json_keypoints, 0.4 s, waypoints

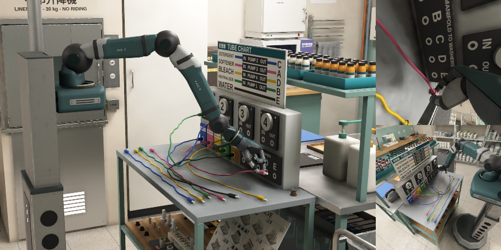R 658 -348 86, 11 -60 -79, 98 18 0, 3, tips 15 35 124, 16 60 125, 7 45 62. Camera -388 -2023 707, 40 89 -22, 91 -41 0
{"arm": {"points": [645.0, -275.8, 181.4, 646.6, -349.6, 86.1, 669.0, -345.6, 86.1], "thumb": [15.4, 34.8, 123.9], "index": [15.5, 60.2, 125.1], "middle": [6.5, 44.9, 62.3]}}

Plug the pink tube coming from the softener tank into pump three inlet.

{"arm": {"points": [622.4, -248.0, 253.8, 625.1, -324.8, 161.2, 644.5, -320.0, 159.9], "thumb": [17.4, 57.9, 113.9], "index": [19.6, 36.8, 115.0], "middle": [6.5, 44.9, 62.8]}}
